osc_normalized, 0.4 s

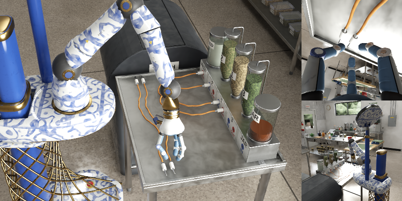R 451 -233 58, 5 -41 -91, 99 13 -1, 36, tips 0 -26 147, 22 13 146, -23 13 147. Base. Camera 310 -1308 1205, 4 77 -63, 100 -4 2

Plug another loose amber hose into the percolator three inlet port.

[-0.118, 0.002, -0.177, -0.005, -0.013, 0.057, 0.49, 0.000, 0.000, 0.000, 0.000, 0.000, 0.000, 0.000, 0.000, 0.000, 0.000, 0.000, 0.000]
